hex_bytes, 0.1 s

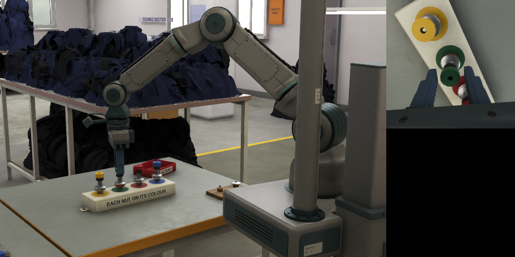R -218 447 1558, 1 100 0, -27 0 96, 36. Base. Camera 1373, 0 21 98, 100 0 0

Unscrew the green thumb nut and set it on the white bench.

8008008007FD800A98ACB800800800
